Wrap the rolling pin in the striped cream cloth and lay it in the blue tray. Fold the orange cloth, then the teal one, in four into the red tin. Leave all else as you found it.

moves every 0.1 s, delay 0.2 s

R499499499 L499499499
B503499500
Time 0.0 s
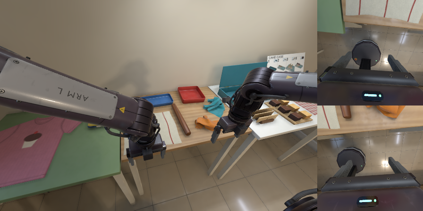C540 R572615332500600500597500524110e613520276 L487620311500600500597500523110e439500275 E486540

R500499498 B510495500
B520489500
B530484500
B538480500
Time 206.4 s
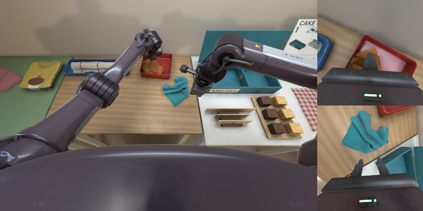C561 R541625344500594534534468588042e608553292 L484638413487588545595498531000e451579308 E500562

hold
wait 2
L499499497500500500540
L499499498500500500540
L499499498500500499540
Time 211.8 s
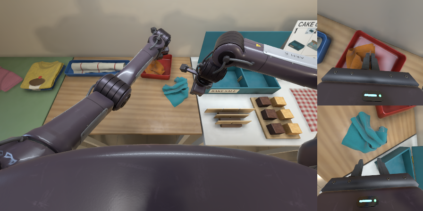C562 R541625343500594534534468588042e608552292 L492637410483589542595504531003e462577305 E500562

R499479499e498482502 L498479497e502478501
R499482499e499483501 L498482497e503477501
R500482499e499482501 L498481497e503476501
R500480499e499481501 L498479497e502476501
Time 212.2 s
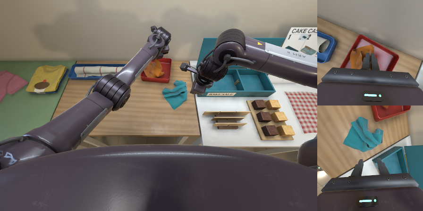C561 R541623344500594534534468588042e608552292 L492635410483589542595503531003e461578305 E500562

R499479499e498481502 L498478497e502475502
R499479498e498481502 L498479497e503475502
R499481498e499482501 L498481498e503475501
R499481499e499482501 L498481498e503476501
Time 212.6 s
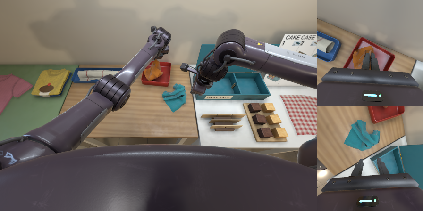C561 R541624344500594534534468588042e608552292 L492636410483589542595504531003e461578305 E500562

R499481499e498482502 L499480497e503477501
R499481499e498482502 L499480497e503476501
R499482498e498483501 L498481497e503476501
R499481499e499482501 L498480497e503476501
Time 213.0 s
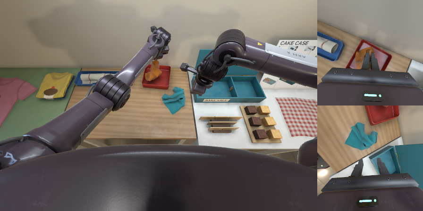C561 R541623343500594534534468588042e608552292 L492636410483589542595504531003e461578305 E500562

R499481499e499482501 L498480497e503475502
R499484499e498483501 L498484497e504474502
R499490499e498489501 L498490497e504479502
hold
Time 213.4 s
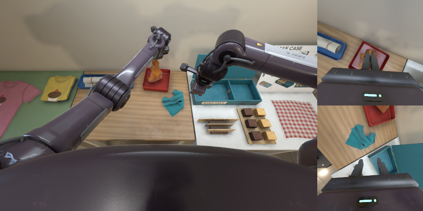C561 R541624343500594534534468588042e608552292 L492636410483589542595504531003e461578305 E500562

hold
hold
hold
L498498497
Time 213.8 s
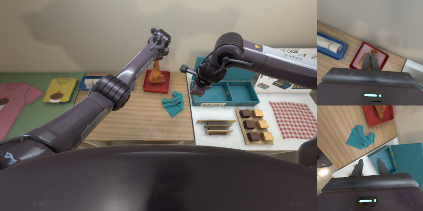C561 R541626344500594534534468588042e608554292 L492638410483589542595504531003e461579305 E500562

R499499498
hold
hold
Le500491504
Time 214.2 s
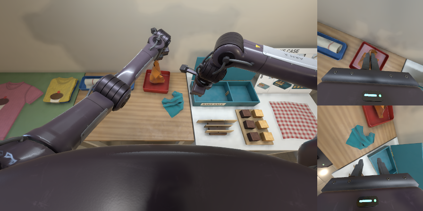C561 R541625343500594534534468588042e608554292 L492638410483589542595504531003e462579305 E500562

hold
Le499487506
Le500483508
R499501498 L497496497501501500500e498485507
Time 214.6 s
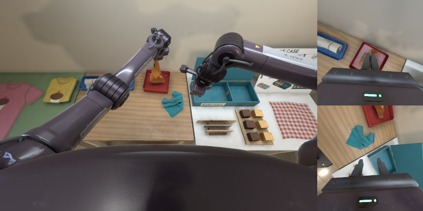C561 R541626343500594534534468588042e608554292 L492638410483589542595504531003e460577306 E500562

R499509497500499499500e499498502 L494489493502504499500e481504503
R500517495e499496502 L490482488504507499500e467518499
R499522493501498499500e500499501 L487479485505509499500e463522494
R499530491501497499500e500507499 L484471481507512500500e460523490
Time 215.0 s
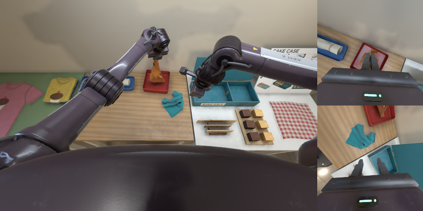C562 R541630343500594534533468589042e607553292 L490634408485587546597502526003e450579307 E500562

R501537490500496498500 L481466478509516501500e457523486
R502534491500497498500 L476467477509520503500e456520484
R501526493500498499500 L473473477508522505500e458514484
R500517495500498500500 L471482478507523507500
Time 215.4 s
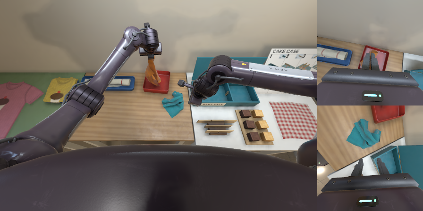C561 R542645339501594534528467590042e608557291 L482621400497581559600502502003e432590301 E500562

R499509497 L470488480506523508500
L469493481505523510500
L469496482504522511500
L470497481504522510500
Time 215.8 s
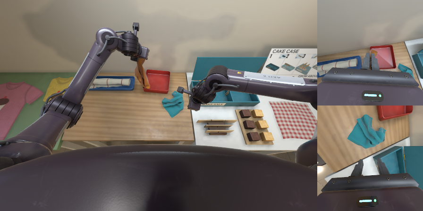C561 R542650338500594534526467591042e609560290 L470615391509575566594516469003e413592293 E500562

R500499499 L471496481505522510500
L471496481505522511500
L471497481504522511500
L471497481504522510500
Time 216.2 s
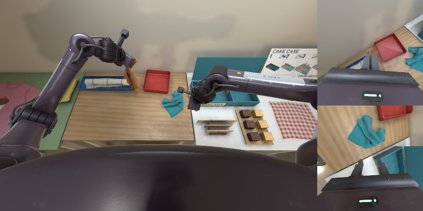C561 R542650338500594534526467591042e609560290 L457614383519573566574533442003e396589283 E500562

L471497481504523510500
L471497481505523511500
L471498481505522511500
L472498481504522510500
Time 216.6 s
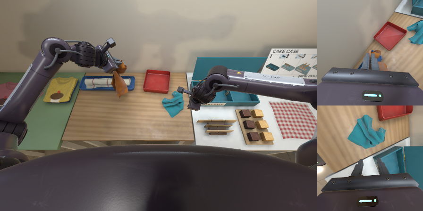C561 R542650338500594534526467591042e609560291 L444613375529572562544548424003e383582271 E500562

L473498481504521510500
L476497484504518509500
L482498487503514507500e489481489
L491499493e494487496
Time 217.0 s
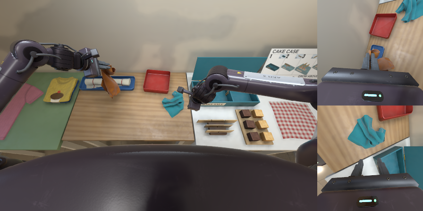C561 R542650339500594534526467591042e609560291 L432613368537574557511557419003e375573262 E500562

L498499497500502501500
hold
hold
hold
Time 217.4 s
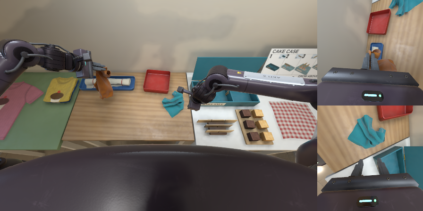C561 R542650339500594534526467591042e609560291 L429612366539574555504558419003e373569260 E500562

hold
R502499499 L502500499
hold
R502500499 L502500500
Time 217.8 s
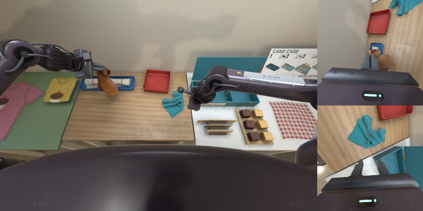C561 R543650339500594534526467591042e609560291 L430613366539574555504558419003e373569260 E500562

L501500499
hold
hold
hold
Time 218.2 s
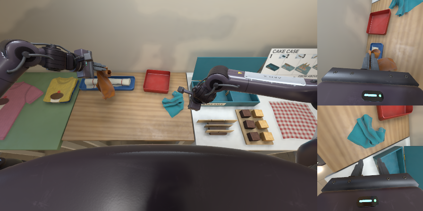C561 R543650339500594534526467591042e609560290 L430613366538574555504558419003e373569260 E500562

hold
hold
hold
hold
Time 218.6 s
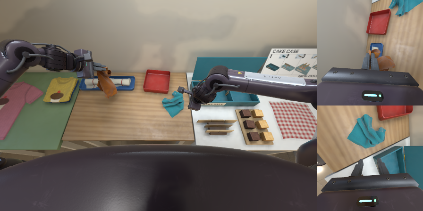C561 R543650339500594534526467591042e609560290 L430613366538574555504558419003e373569260 E500562

hold
hold
hold
hold
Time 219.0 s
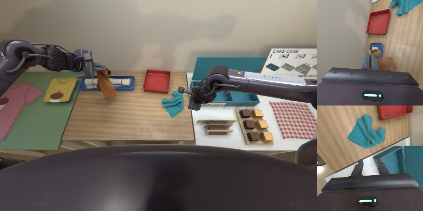C561 R543650339500594534526467591042e609560290 L430613366538574555504558419003e373569260 E500562

hold
hold
hold
hold
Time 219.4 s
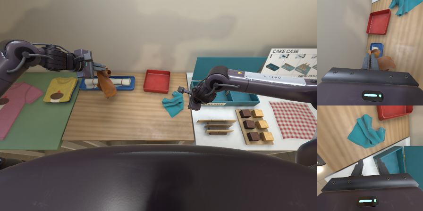C561 R543650339500594534526467591042e609560290 L430613366538574555504558419003e373569260 E500562

hold
hold
hold
hold
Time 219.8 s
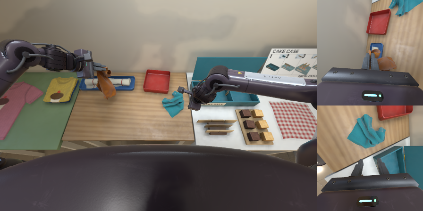C561 R543650339500594534526467591042e609560290 L430613366538574555504558419003e373569260 E500562

hold
hold
hold
hold
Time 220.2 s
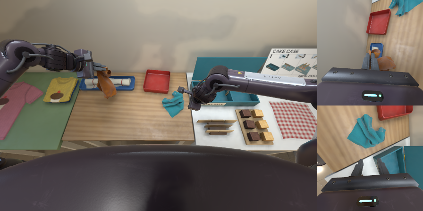C561 R543650339500594534526467591042e609560290 L430613366538574555504558419003e373569260 E500562

hold
hold
hold
hold
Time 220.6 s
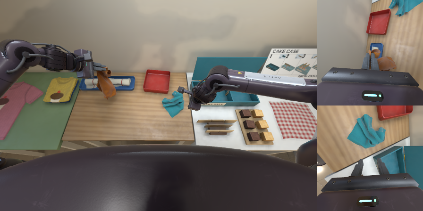C561 R543650339500594534526467591042e609560290 L430613366538574555504558419003e373569260 E500562

hold
L503503497500493501500
L505508496499486501500
L507510495498483501500
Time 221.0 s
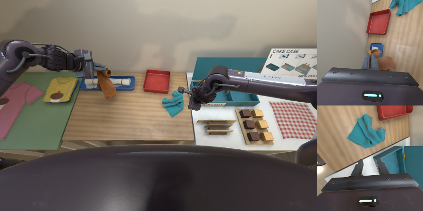C561 R543650339500594534526467591042e609560290 L430614366536575556507558419003e373570260 E500562

L507511494497483501500
L508512493497483501500
L509513492497482501500
L511516491496482500500
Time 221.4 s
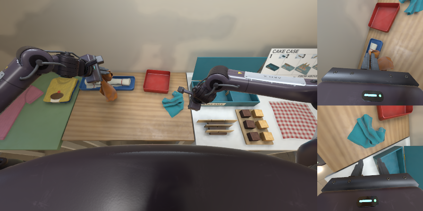C561 R543650339500594534526467591042e609560290 L433619364520577560528555421003e375574262 E500562

L514519489495483500500
L517521486495484499500
L520524484495483499500
L522527482494483499500
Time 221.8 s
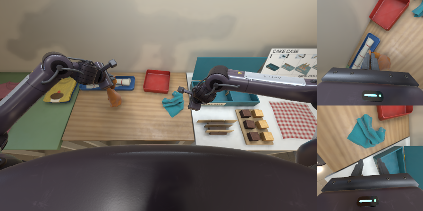C561 R543650339500594534526467591042e609560290 L439627359504581558548549428003e381582268 E500562

L523528482494484498500
L526531480494486498500e524514519
L528534477493489499500e521504523
L528535477493492499500e518500522
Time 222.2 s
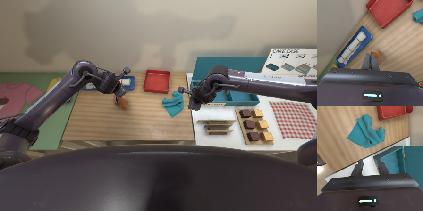C561 R543650339500594534526467591042e609560290 L450641352493586550566542437003e392591276 E500562

L528536477494495499500e520507515
L528535477494497500500e523515508
L529535476493498500500
L529535476493498499500
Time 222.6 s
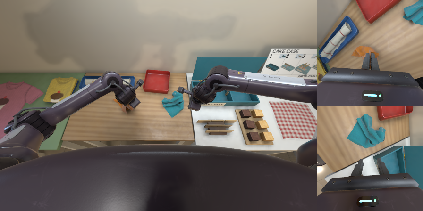C561 R543650338500594534526467591042e609560290 L462657342490591541571535439003e401594282 E500562

L528535476494498499500
L528534477494497500500e525518496
L527533478494497500500e525516496
L522527482495498499500e519510498
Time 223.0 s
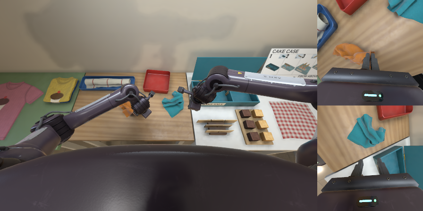C561 R543650339500594534526467591042e609560290 L475673332488594531573529439003e412603281 E500562

L515519487497499499500e512506500
L508509492
hold
L499499499
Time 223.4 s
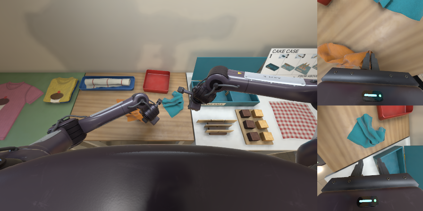C561 R542650339500594534526467591042e609560290 L482682326488596526575526439003e418606281 E500562

hold
hold
L499499499500500500530
hold
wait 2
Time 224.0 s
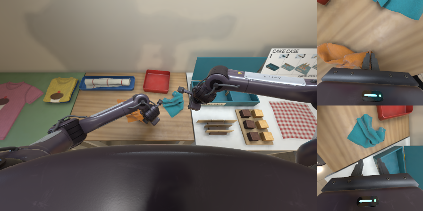C561 R543650339500594534526467591042e609560290 L482682326488596526575526439003e418606281 E500562

hold
hold
hold
hold
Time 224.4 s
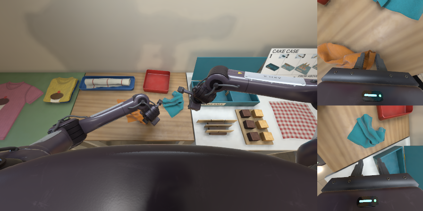C561 R543650339500594534526467591042e609560290 L482682326488596526575525439033e418606281 E500562

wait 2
L501492497
L503478494e508500504
L504469497499505499500e503486521
L503468506499514498500e491473530
L502474513498522498500e483468528
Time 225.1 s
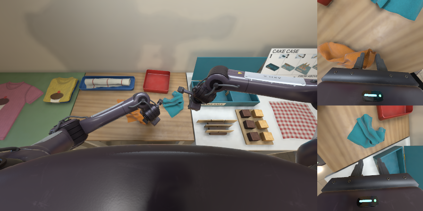C561 R543650339500594534526467591042e609560290 L483676325489596526574525438033e419604284 E500562

R498499499500500499500 L502481517497525497500e481467523
L501485519497526496500e482471517
L501487519498527496500e485478510
L502487519498527496500
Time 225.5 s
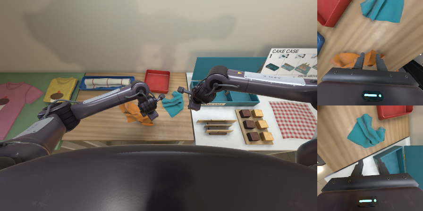C561 R542650338501594534526467591042e608560291 L485666331502597524551520416033e411591294 E500562

L502486519498526496500
L502487517498524496500
L501490515498521497500
L500493509499514498500
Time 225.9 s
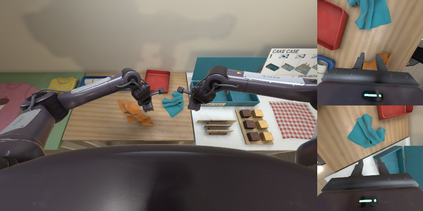C561 R542650338501594534526467591042e608560291 L486660340516597517514515402033e408584296 E500562

L500496503500506499500
hold
hold
R500499499
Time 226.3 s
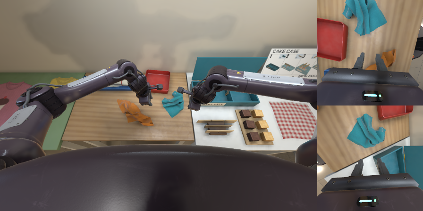C561 R542650338501594534526467591042e608560290 L486658344521597513497513401033e408582297 E500562

hold
hold
L498500500
hold
hold
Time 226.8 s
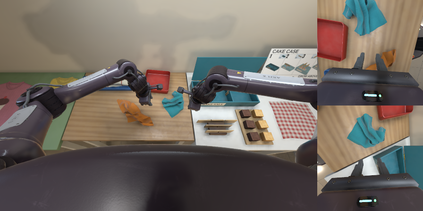C561 R543650338501594534526467591042e608560291 L486658344521597513498513401033e408583297 E500562

hold
R487505495499508502496 L497503503501509503504
R474511491497517505500 L495506508503518506500
R467514490496521505500 L493508512504522507500
